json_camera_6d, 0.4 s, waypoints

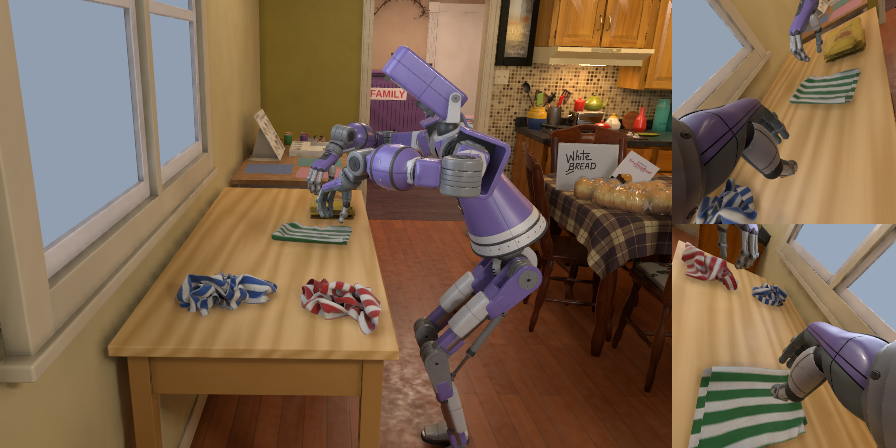R -46 -116 1950, -9 97 22, -63 12 -77, 36, tips 15 21 125, 21 72 126, 4 73 125, -13 74 121. L -2 -25 1633, -10 92 38, 65 34 -68, 37, tips 15 -21 124, 21 -73 125, 4 -73 125, -13 -73 122. Base. Camera 1450, 2 -95 -30
{"right": {"position": [-0.046, -0.116, 1.950], "rotation": [0.772, 0.207, -0.602, -0.630, 0.120, -0.767], "gripper": 0.036, "thumb": [0.015, 0.021, 0.125], "index": [0.021, 0.072, 0.126], "middle": [0.004, 0.073, 0.125], "ring": [-0.013, 0.074, 0.121]}, "left": {"position": [-0.002, -0.025, 1.633], "rotation": [0.756, -0.178, 0.630, 0.648, 0.345, -0.679], "gripper": 0.037, "thumb": [0.015, -0.021, 0.124], "index": [0.021, -0.073, 0.125], "middle": [0.004, -0.073, 0.125], "ring": [-0.013, -0.073, 0.122]}, "base": [0.000, 0.000, 0.000]}

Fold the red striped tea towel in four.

{"right": {"position": [-0.045, -0.116, 1.949], "rotation": [0.771, 0.208, -0.601, -0.630, 0.121, -0.767], "gripper": 0.036, "thumb": [0.015, 0.021, 0.125], "index": [0.021, 0.073, 0.126], "middle": [0.004, 0.073, 0.125], "ring": [-0.013, 0.074, 0.121]}, "left": {"position": [-0.001, -0.025, 1.632], "rotation": [0.756, -0.178, 0.630, 0.648, 0.346, -0.679], "gripper": 0.037, "thumb": [0.015, -0.021, 0.124], "index": [0.021, -0.072, 0.125], "middle": [0.004, -0.073, 0.125], "ring": [-0.013, -0.072, 0.122]}, "base": [-0.005, 0.040, -0.002]}
